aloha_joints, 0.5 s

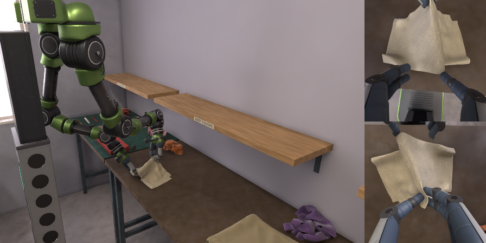R joints -33 21 65 -25 -108 -65, 479 13 879, -14 12 -98, -3 99 13, 0, tips 0 -10 143, 12 3 145, -12 4 144. L joints -44 -23 103 20 -37 113, 338 4 844, 45 2 -89, 1 -100 -2, 59, tips 0 39 145, 12 -37 147, -12 -38 147. Torso joints 762. Base. Camera -201 -1285 1607, 52 79 -33, 83 -55 0
[-0.769, -0.403, 1.791, 0.355, -0.638, 1.970, 0.47, 0.000, 0.039, 0.145, 0.012, -0.037, 0.147, -0.012, -0.038, 0.147, -0.574, 0.365, 1.143, -0.444, -1.890, -1.139, 0.00, 0.000, -0.010, 0.143, 0.012, 0.003, 0.145, -0.012, 0.004, 0.144, 0.762, 0.000, 0.000, 0.000]

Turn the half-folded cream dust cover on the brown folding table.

[-0.789, -0.413, 1.800, 0.325, -0.619, 1.997, 0.47, 0.000, 0.039, 0.145, 0.012, -0.038, 0.147, -0.012, -0.038, 0.147, -0.575, 0.339, 1.207, -0.449, -1.902, -1.137, 0.00, 0.000, -0.003, 0.140, 0.012, -0.003, 0.142, -0.012, 0.001, 0.143, 0.762, 0.000, 0.000, 0.000]
